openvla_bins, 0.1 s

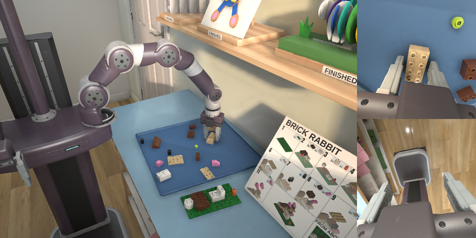R -440 173 678, 5 85 52, -90 26 -34, 94. L 154 79 1228, 5 85 52, -90 -19 39, 45. Base. Camera 742, -5 -85 -52

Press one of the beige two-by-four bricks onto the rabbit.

128 128 128 128 128 128 255 128 128 128 128 128 128 123 128 128 128
